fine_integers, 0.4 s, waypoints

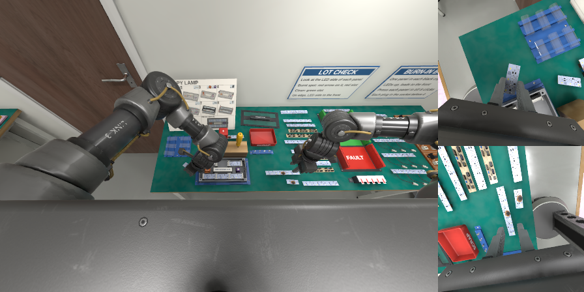R 355 -351 142, 0 0 -100, -100 -1 0, 27. L 377 142 82, 14 43 -89, 81 -56 -15, 24. Base. Camera 115 -1 782, 48 0 -88, 0 -100 0
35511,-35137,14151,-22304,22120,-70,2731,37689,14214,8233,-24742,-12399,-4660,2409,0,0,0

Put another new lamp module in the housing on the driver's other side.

35519,-35090,14175,-22309,22122,-70,2731,38621,10557,8238,-28542,-4550,-6298,1817,1,-2,-3
